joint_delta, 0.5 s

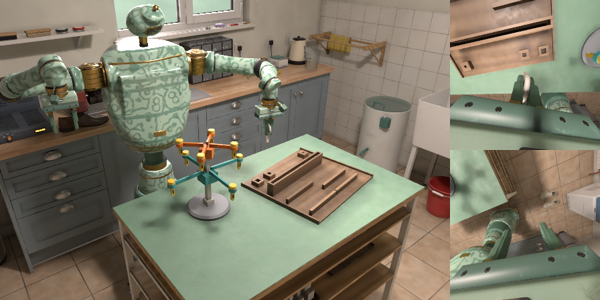R joints 99 81 -70 119 162 -146 98, 336 -394 368, -1 0 -100, 1 -100 0, 60. L joints 82 64 -77 97 122 -113 64, 463 378 228, 1 0 -100, -10 -99 0, 8. Torso joints 430. Base. Camera 1661 -452 904, -79 41 -47, 47 88 -1

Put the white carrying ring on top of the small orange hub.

R500500500500499501499500 L608293465453598410587492
